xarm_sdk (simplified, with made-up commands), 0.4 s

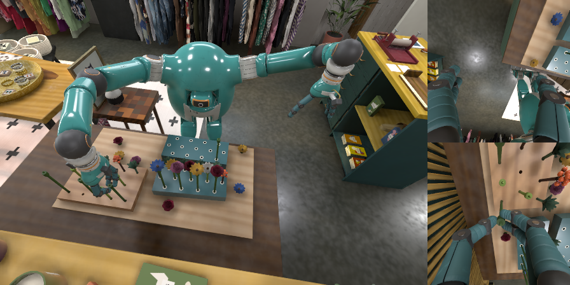R 624 -330 194, 0 0 -100, -97 23 0, 4, tips 0 -10 146, 12 10 147, -12 12 147. L 426 395 324, 0 0 -100, 0 -100 0, 126, tips 0 75 145, 12 -74 147, -12 -74 147. Base. Camera 933 -30 823, -61 8 -79, 7 100 5
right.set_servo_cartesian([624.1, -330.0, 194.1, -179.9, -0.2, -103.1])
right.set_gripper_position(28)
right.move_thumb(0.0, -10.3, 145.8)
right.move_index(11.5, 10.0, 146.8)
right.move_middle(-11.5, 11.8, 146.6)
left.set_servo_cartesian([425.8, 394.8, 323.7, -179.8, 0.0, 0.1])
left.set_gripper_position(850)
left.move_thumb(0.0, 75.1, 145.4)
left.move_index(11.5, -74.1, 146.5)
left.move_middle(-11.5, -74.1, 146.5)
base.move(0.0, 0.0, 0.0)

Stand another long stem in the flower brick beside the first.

right.set_servo_cartesian([624.1, -329.9, 204.1, -179.9, -0.2, -103.1])
right.set_gripper_position(0)
right.move_thumb(0.0, -1.3, 141.7)
right.move_index(11.5, 3.0, 143.8)
right.move_middle(-11.5, 3.8, 143.6)
left.set_servo_cartesian([425.8, 394.9, 323.8, -179.8, 0.0, 0.1])
base.move(0.1, -0.1, 0.0)
